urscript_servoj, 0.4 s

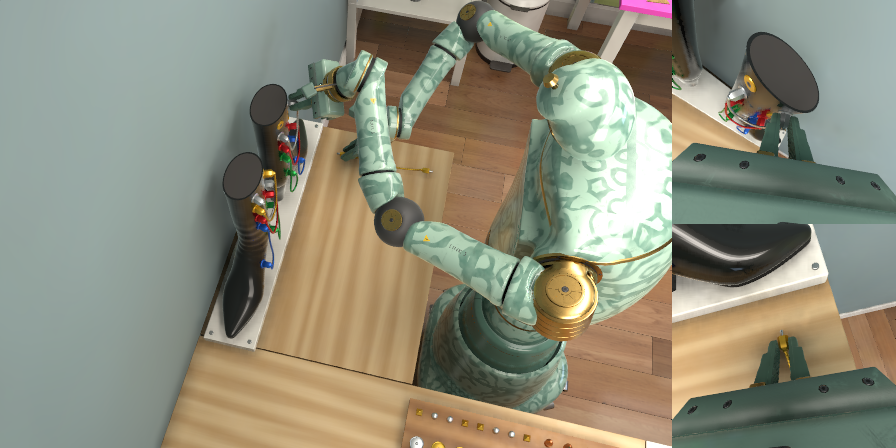R joints 77 48 -112 102 38 -57 106, 522 -259 17, 58 -1 -82, -2 -100 -1, 14. L joints 86 -16 -61 61 57 -105 125, 618 -138 345, 71 -9 -70, 31 -85 43, 12. Torso joints 341. Base. Camera 348 730 1459, 9 -47 -88, -97 -22 2
servoj([1.3385, 0.8420, -1.9625, 1.7738, 0.6674, -1.0030, 1.8544]) # right
rq_move(223) # right
servoj([1.4935, -0.2873, -1.0721, 1.0673, 0.9995, -1.8342, 2.1903]) # left
rq_move(226) # left
set_torso([0.341])
set_base([0.000, 0.000, 0.0000])

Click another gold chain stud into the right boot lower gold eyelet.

servoj([1.3989, 0.9200, -2.0003, 1.8940, 0.6674, -0.9893, 1.7921]) # right
rq_move(255) # right
servoj([1.4916, -0.2890, -1.0757, 1.0639, 0.9925, -1.8399, 2.2030]) # left
rq_move(116) # left
set_torso([0.342])
set_base([0.000, 0.000, 0.0002])
